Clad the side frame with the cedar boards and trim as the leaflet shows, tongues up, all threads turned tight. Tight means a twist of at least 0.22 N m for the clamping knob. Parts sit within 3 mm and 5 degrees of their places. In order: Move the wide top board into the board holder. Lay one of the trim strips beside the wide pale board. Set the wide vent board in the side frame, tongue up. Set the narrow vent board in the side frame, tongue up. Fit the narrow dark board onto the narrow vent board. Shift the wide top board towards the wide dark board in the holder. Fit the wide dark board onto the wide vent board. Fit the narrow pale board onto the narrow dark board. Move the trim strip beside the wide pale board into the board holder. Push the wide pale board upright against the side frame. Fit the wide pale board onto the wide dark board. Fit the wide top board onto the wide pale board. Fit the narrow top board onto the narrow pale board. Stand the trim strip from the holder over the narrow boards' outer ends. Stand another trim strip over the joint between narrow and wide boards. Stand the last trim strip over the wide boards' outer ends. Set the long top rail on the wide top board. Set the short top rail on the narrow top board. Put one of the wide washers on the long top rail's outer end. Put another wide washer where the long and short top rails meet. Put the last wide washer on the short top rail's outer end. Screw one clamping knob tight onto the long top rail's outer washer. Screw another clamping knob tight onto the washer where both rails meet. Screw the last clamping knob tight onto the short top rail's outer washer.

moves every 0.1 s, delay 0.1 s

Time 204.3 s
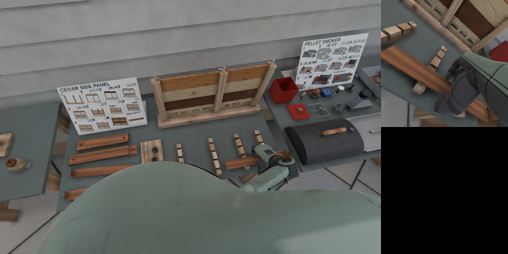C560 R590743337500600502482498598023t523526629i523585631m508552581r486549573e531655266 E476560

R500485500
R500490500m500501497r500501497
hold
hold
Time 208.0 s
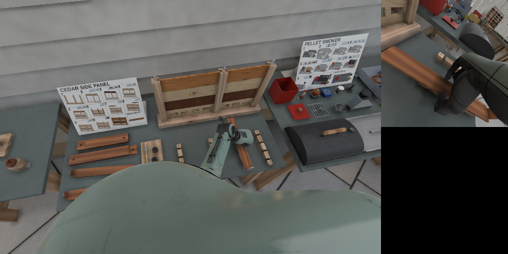C560 R570741363501600503598498518024t522526629i523585631m508554576r486551567e507659275 E476560

R500506500
R500504499
R500501500
hold
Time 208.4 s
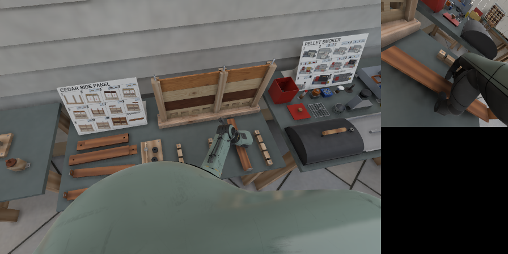C560 R570744363500600504598499518024t522526629i523585631m508554576r486551567e508659276 E476560

hold
Rt500505499i500495499
R500499500t499500500i500499500
Rt500499500i500501500
hold
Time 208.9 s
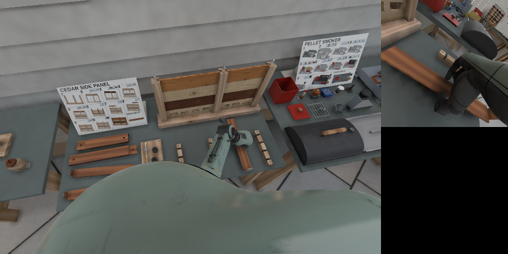C560 R570744363500600504598499518024t522526630i523585631m508554576r486551567e508659276 E476560

Rt500498500i500502500
Rt499496501i499505500m500499505r500498505
Rt498494505i498507505m500498509r500497507
Rt498496504m500498509r500498509
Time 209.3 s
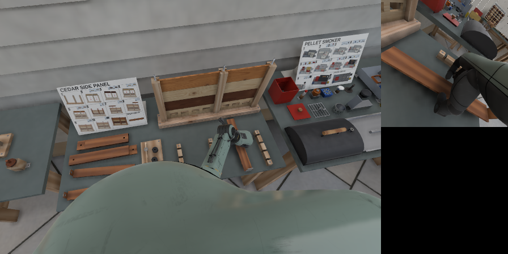C560 R570744363500600504598499518028t522524630i522587631m508554577r486551568e508659276 E476560

R500494500m500500507r500499507
R500481500t500500501m500501505r500500505
R501472493502500500500t501500500
R503473481506500501500m500500502
